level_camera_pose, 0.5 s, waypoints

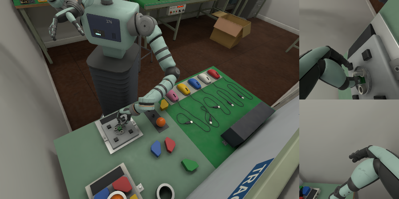R -282 282 516, 36 53 -77, -91 0 -42, 81, tips 13 -10 103, 18 89 104, 3 90 105. L -88 679 370, -23 88 -42, 89 1 -45, 11, tips 13 -23 104, 13 -56 105, 6 -37 59. Base. Camera 742, 7 78 62, 100 -9 0
R430571379536553423409500458081t500500500i500500500m500500500 L478670342477588458589501455011t500500500i500500500m500500500 B500500500

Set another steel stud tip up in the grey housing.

R430570379 L488665360473588461583501444021t500506500i500493500m500500503
